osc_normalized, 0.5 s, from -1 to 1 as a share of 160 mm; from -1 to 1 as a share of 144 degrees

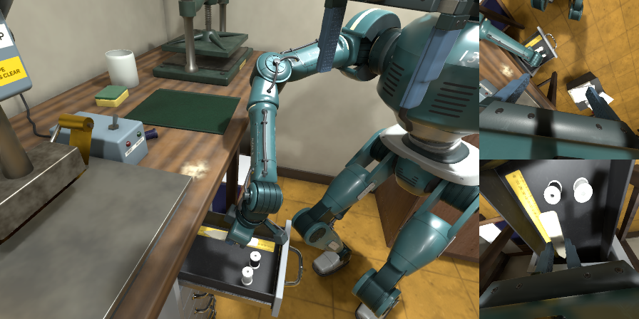R 527 -106 102, 11 -37 -92, 75 64 -17, 22. L 473 85 572, 0 0 -100, 0 100 0, 110. Camera 756 271 672, -43 -68 -59, -86 51 4

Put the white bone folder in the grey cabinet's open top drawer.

[0.106, -0.170, -0.373, -0.015, -0.078, 0.027, 0.99, 0.000, 0.000, 0.000, 0.000, 0.000, 0.000, -1.00]
